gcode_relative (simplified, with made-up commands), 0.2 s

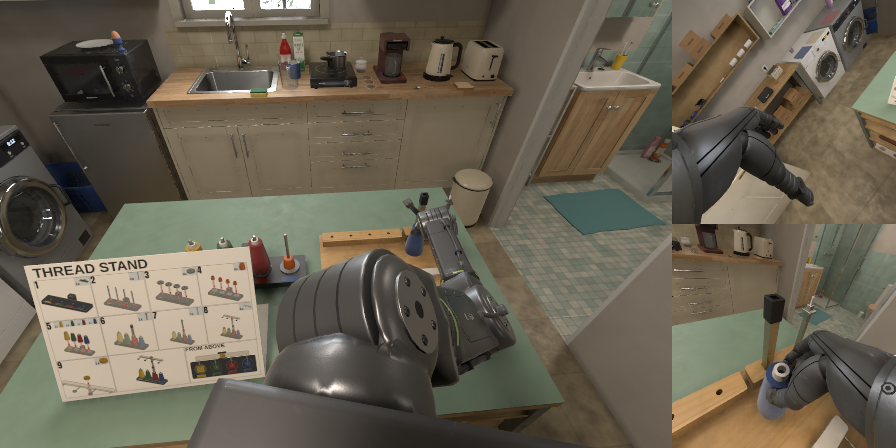R -56 -791 99, 37 -33 -87, -67 -74 0, 20, tips 13 16 104, 13 60 105, 6 36 60, -8 34 53, -18 33 48. L 446 158 582, 0 0 -100, -100 0 0, 81, tips 13 10 103, 18 -89 104, 3 -90 105, -11 -90 102, -24 -88 86. Base. Head -80 42. Camera 65 -84 728, 13 -73 -67, -98 -17 0

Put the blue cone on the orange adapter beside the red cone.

T1 G91 G1 X0.0 Y0.0 Z1.1 A0.0 B0.0 C0.0 S5.1
T1 M100 (thumb) -0.9 -5.9 2.6
T1 M100 (index) -1.0 4.4 2.4
T1 M100 (middle) 0.0 0.0 -1.3
T1 M100 (ring) 0.0 0.0 -1.5
T1 M100 (little) 0.1 0.0 -1.1
